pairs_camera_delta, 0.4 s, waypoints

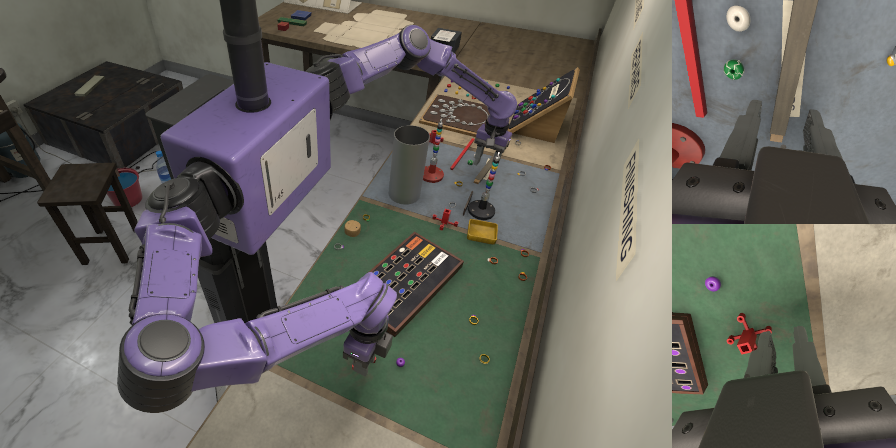R 56 275 886, 1 71 70, -47 62 -62, 21. L 487 -197 1446, 0 71 70, 82 40 -41, 45. Base. Camera 930, -1 -71 -70

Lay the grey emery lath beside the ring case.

R: position x=+0 y=+0 z=+0 | L: position x=-1 y=+28 z=+22 rotation rx=+0.4 ry=+0.2 rz=-0.2
